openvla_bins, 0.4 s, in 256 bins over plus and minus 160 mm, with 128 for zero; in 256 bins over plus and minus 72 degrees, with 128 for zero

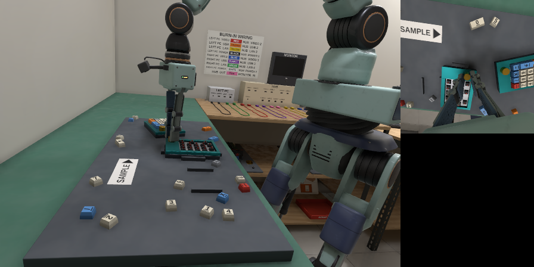R -76 -4 632, -10 95 29, -51 -30 81, 18. Camera 253, 10 -95 -29

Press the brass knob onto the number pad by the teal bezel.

128 124 127 128 128 128 62
